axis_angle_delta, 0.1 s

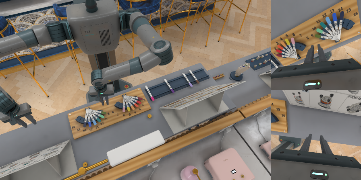R 532 -481 113, 0 0 -100, 14 -99 0, 38. L 492 -54 74, 1 0 -100, -17 -99 0, 17. Base. Camera 1054 -22 1067, -51 15 -85, 27 96 1

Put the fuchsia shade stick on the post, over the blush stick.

right position: 0.0 0.0 0.0
left position: -1.2 7.2 -0.1; rotation: 0.10 0.06 0.99 5.0
base: 0.0 0.0 0.0
